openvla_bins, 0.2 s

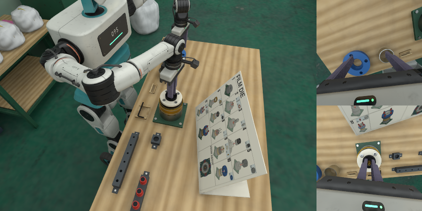R 60 -54 888, 3 61 79, -49 70 -52, 15. L 118 -301 1111, 3 61 79, -47 71 -53, 124. Base. Camera 824, -3 -61 -79

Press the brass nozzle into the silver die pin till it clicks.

128 124 122 128 128 128 0 128 128 128 128 128 128 247 128 128 128
